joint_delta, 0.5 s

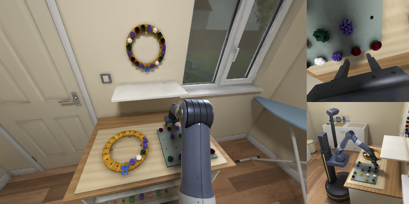R joints 12 43 73 7 45 -17, 639 -109 100, 34 1 -94, -1 100 1, 54. Torso joints 420. Base. Head -10 30. Camera 31 137 691, 85 -15 -50, -17 -98 0

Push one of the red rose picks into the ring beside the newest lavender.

R503514500501484495500 B500500500
